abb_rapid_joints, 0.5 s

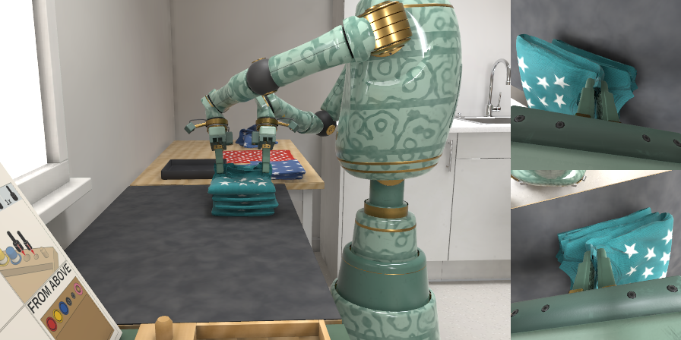R joints 30 12 -50 106 80 -115 85, 358 15 902, -3 37 -93, -21 91 37, 7. L joints 74 -6 -94 45 111 -119 -73, 491 45 902, -14 35 -93, 19 -91 -37, 6. Torso joints 404. Base. Camera 144 1400 1180, 17 -97 -20, -98 -17 -1
T_ROB_R: MoveAbsJ [29.9,12.1,-49.8,105.6,80.4,-115.0,84.9], vmax, fine, tool0;
T_ROB_R: g_MoveTo 6.9;
T_ROB_L: MoveAbsJ [74.0,-6.2,-93.7,45.3,111.4,-119.0,-72.5], vmax, fine, tool0;
T_ROB_L: g_MoveTo 6.4;
Set_torso [403.7];
Set_base [0.0,0.0,0.0];

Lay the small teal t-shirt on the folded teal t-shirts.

T_ROB_R: MoveAbsJ [29.9,12.6,-49.5,105.7,80.6,-114.9,84.6], vmax, fine, tool0;
T_ROB_R: g_MoveTo 14.2;
T_ROB_L: MoveAbsJ [74.0,-7.2,-93.6,43.7,111.0,-118.8,-73.2], vmax, fine, tool0;
T_ROB_L: g_MoveTo 21.4;
Set_base [0.0,-0.1,0.0];
